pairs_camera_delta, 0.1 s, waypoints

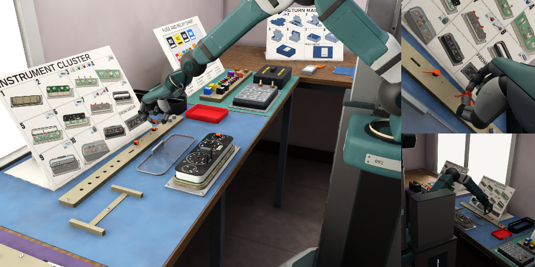R -144 -30 1131, -6 89 46, -94 -21 28, 2, tips 18 34 106, 19 58 107, 6 43 68. Base. Camera 514, -1 -90 -43

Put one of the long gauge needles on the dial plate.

position x=+60 y=-11 z=-28 rotation rx=-0.2 ry=-0.1 rz=-0.1 grip=-2 thumb thumb_x=+1 thumb_y=+3 thumb_z=-2 index index_x=+1 index_y=-5 index_z=-2 middle middle_x=+0 middle_y=+0 middle_z=-3 | base forward=+0 left=+0 turn_left=+0.0
